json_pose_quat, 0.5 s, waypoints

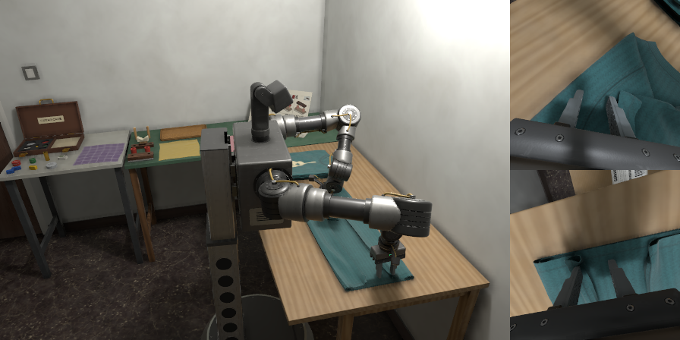R 469 -239 28, 6 1 -100, -99 -10 -6, 42. L 296 217 35, -36 44 -82, 79 61 -2, 38. Base. Camera -64 -1235 1044, 6 87 -48, 100 -9 -4
{"right": {"position": [0.469, -0.239, 0.028], "rotation": [0.022, -0.743, 0.669, -0.019], "gripper": 0.042}, "left": {"position": [0.296, 0.217, 0.035], "rotation": [0.274, -0.421, -0.856, -0.125], "gripper": 0.038}, "base": [0.000, 0.000, 0.000]}

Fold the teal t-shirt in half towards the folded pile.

{"right": {"position": [0.435, -0.242, 0.032], "rotation": [-0.017, -0.743, 0.669, 0.017]}, "left": {"position": [0.268, 0.202, 0.047], "rotation": [0.281, -0.426, -0.853, -0.108]}}
